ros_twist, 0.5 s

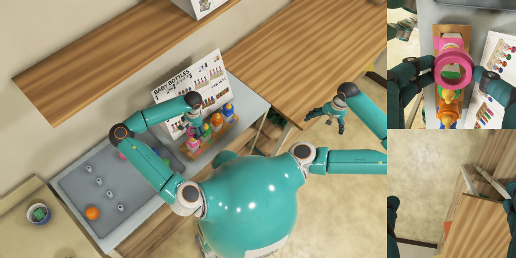R 151 -430 281, 0 0 -100, 75 66 0, 126, tips 0 -75 146, 12 74 147, -12 74 147. L 349 92 199, -2 0 -100, 91 41 -1, 43, tips 0 33 145, 12 -27 146, -12 -27 146. Base. Camera -305 346 1453, 46 -18 -87, -34 -94 2

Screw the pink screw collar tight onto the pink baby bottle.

right_twist: {linear: {x: 0.000, y: 0.000, z: 0.000}, angular: {x: 0.00, y: 0.00, z: 0.00}}
right_gripper: {position: 0.126}
right_thumb: {thumb_x: 0.000, thumb_y: 0.000, thumb_z: 0.000}
right_index: {index_x: 0.000, index_y: 0.000, index_z: 0.000}
right_middle: {middle_x: 0.000, middle_y: 0.000, middle_z: 0.000}
left_twist: {linear: {x: -0.001, y: -0.012, z: -0.012}, angular: {x: 0.00, y: -0.01, z: 0.02}}
left_gripper: {position: 0.028}
left_thumb: {thumb_x: 0.000, thumb_y: 0.000, thumb_z: 0.000}
left_index: {index_x: 0.000, index_y: 0.000, index_z: 0.000}
left_middle: {middle_x: 0.000, middle_y: 0.000, middle_z: 0.000}
cmd_vel: {linear: {x: 0.000, y: 0.000}, angular: {z: 0.000}}
